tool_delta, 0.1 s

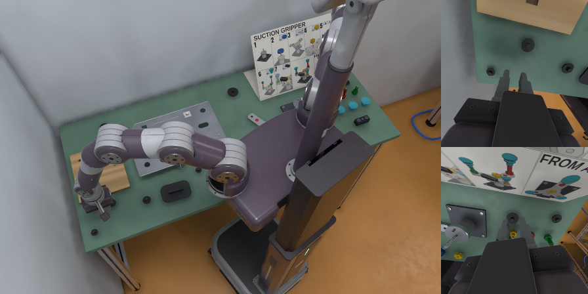R 459 1261 1173, -1 100 -1, 74 2 67, 23. L -419 1286 536, 1 100 0, 93 -1 38, 23. Base. Camera 1365, 0 85 53, 100 0 0

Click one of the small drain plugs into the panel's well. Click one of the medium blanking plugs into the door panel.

R477552500499500500500 L487476502501500499500 B500500500
